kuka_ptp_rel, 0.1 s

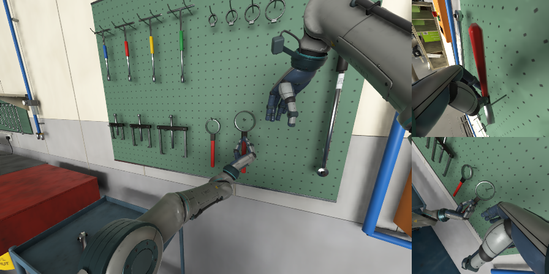R joints 156 8 31 23 12 -124 47, 527 -208 1427, 0 0 -100, 100 0 0, 93, tips 15 -10 122, 21 103 119, 4 105 123, -13 105 119, -28 102 98. L joints 124 -14 31 51 -56 70 -118, 715 -169 1316, 65 -3 76, 13 99 -7, 4, tips 16 -38 122, 22 -66 123, 4 -49 121, -12 -49 120, -27 -51 106. Torso joints 750. Camera 144 -1 1460, 98 -1 -21, -1 -100 0

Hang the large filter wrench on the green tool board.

R: PTP_REL {A1 0.34, A2 0.17, A3 -0.05, A4 0.56, A5 -0.12, A6 0.27, A7 -0.04}
L: PTP_REL {A1 -2.04, A2 -0.97, A3 -0.54, A4 -3.12, A5 -0.34, A6 -0.67, A7 0.95}
L: GRIP(0.0)
L: SET_index({index_x 0.3, index_y 1.5, index_z -1.0})
